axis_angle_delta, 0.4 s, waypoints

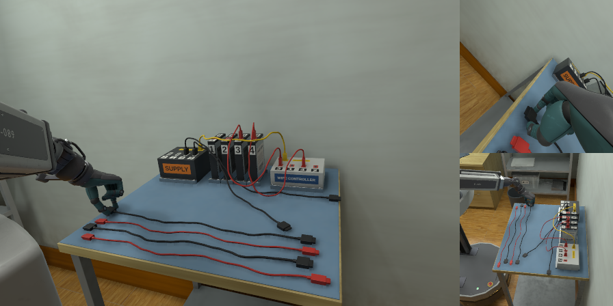R 531 264 19, 1 -16 -99, 100 6 0, 4, tips 15 31 122, 15 66 122, 7 33 76, -8 29 69, -17 31 61. Base. Camera 1 -329 386, 88 35 -31, 34 -94 -9

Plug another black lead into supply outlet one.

position: 2.9 -0.3 0.0; rotation: 1.00 0.04 0.00 17.9; gripper: 0.0; thumb: 0.0 0.8 -0.3; index: 0.1 -0.8 -0.1; middle: 0.0 0.0 -0.3; ring: 0.0 0.0 -0.4; little: 0.1 0.0 -0.1
base: 0.0 0.0 0.0
